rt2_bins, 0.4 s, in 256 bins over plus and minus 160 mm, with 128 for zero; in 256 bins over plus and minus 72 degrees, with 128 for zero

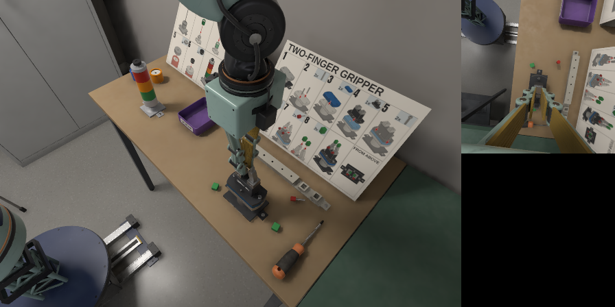R 687 -484 178, 0 -1 -100, 100 0 0, 13. Base. Camera 428 -722 687, 40 44 -80, 73 -69 -1

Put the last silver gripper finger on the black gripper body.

0 128 128 127 129 128 128 218 128 128 128
